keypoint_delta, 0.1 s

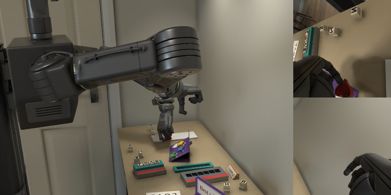R 138 355 1057, 29 93 23, 74 -37 56, 40, tips 13 3 97, 13 76 98, 5 37 62, -9 34 56, -18 33 50. L 69 565 1288, 36 92 14, 49 -31 82, 13, tips 15 -22 91, 15 -56 92, 5 -37 53, -9 -35 47, -19 -35 43. Base. Camera 1408, -1 28 96, 100 4 0

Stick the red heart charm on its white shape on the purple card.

R500500500503499502497502497t500500501i500500500m500500500r500500500l500500500 L485515501540483453545480482t501491496i501510496m500500500r500500500l500500500 B500500500
